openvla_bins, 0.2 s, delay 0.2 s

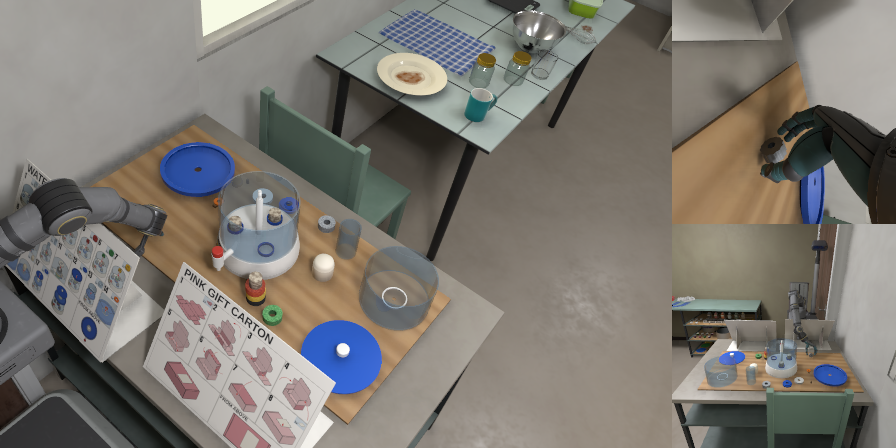R -497 10 1623, 17 35 92, -78 -53 34, 45, tips 13 10 105, 20 68 105, 5 68 105. Base. Camera 1317, 11 -65 -75

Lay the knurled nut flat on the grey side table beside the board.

128 128 128 128 128 128 137 129 130 128 128 128 128 128 127 128 128 128 128
